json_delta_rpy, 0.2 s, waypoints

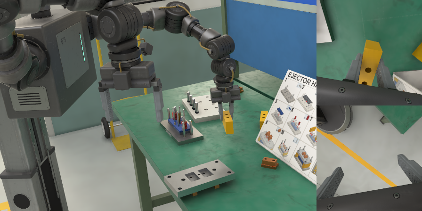R 411 -388 1222, 0 0 -100, 99 -13 0, 110. L 591 309 910, 0 1 -100, 99 15 0, 28. Base. Camera 646 -1220 1568, -19 91 -36, 98 16 -11

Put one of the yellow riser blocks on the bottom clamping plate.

{"right": {"position": {"x": -0.3, "y": -1.3, "z": -0.7}}, "left": {"position": {"x": -32.5, "y": 21.6, "z": 20.8}, "rotation": {"roll": -0.5, "pitch": 0.0, "yaw": -10.5}, "grip": 0.18}}
